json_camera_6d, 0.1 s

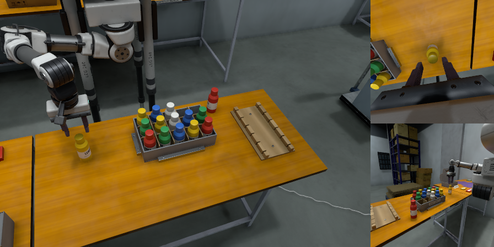R -344 20 867, -6 68 73, -94 21 -27, 48. Base. Camera 824, 6 -68 -73
{"arm": {"position": [-0.344, 0.020, 0.867], "rotation": [0.336, 0.705, -0.625, -0.940, 0.209, -0.269], "gripper": 0.048}, "base": [0.000, 0.000, 0.000]}

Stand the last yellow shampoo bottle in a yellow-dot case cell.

{"arm": {"position": [-0.346, 0.029, 0.877], "rotation": [0.336, 0.705, -0.624, -0.940, 0.208, -0.271], "gripper": 0.048}, "base": [0.000, 0.000, 0.000]}
